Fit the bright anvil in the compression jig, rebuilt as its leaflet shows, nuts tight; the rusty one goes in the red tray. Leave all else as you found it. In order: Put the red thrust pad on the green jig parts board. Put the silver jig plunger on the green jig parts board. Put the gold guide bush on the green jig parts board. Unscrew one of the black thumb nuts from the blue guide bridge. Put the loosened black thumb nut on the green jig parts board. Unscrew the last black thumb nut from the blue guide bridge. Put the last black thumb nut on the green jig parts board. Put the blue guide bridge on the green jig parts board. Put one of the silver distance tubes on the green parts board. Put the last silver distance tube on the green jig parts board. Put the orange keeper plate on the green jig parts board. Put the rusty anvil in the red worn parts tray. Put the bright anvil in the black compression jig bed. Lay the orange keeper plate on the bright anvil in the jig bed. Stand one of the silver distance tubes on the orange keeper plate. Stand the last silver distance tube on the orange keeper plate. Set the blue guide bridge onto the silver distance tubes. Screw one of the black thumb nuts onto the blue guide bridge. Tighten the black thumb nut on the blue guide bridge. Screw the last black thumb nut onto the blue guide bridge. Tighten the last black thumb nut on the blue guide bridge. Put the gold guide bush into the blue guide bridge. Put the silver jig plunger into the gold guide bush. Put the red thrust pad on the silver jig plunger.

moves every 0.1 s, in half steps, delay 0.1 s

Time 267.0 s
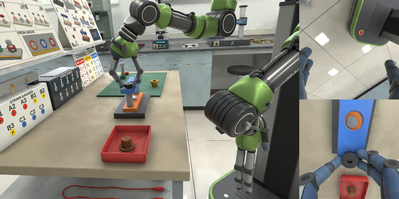C520 R480546418500600500600500508025t500479646i512521648m488521647e570503464 L567591360529595510568472568126t500575645i512426647m488426647e603491366

Rt500529485i500479491m500480491
R503498501500502500500t500529485i500479491m500480491
R504496502500522500500t500529486i500478491m500479492
R504496502501546502500t500528486
R504496502501562502500
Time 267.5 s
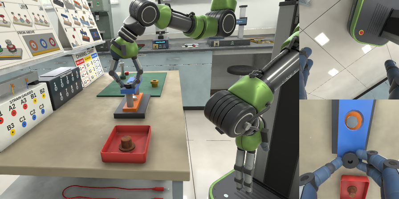C520 R480546418501600500600499504021t500481644i512520646m488519646e570503464 L567591360529595510568472568126t500575645i512426647m488426647e604491366

R504496502501564502500
R504496502498544501500
R504496502500524500500
R504496502500508500500
hold
